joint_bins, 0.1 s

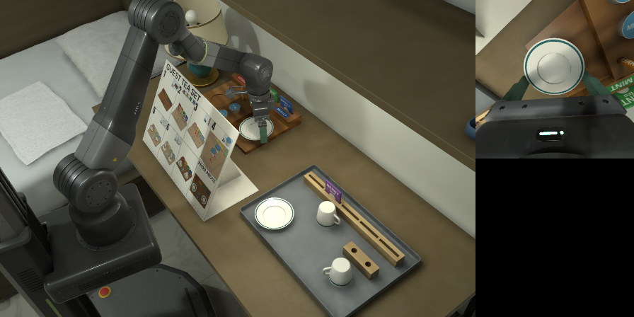R joints -24 53 76 -1 51 42, 602 167 60, 0 -1 -100, 31 95 -1, 108. Torso joints 451. Base. Camera 187 -904 1126, 20 66 -72, 92 -38 -10

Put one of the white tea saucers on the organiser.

126 130 125 128 129 130 228 128 128 128 128
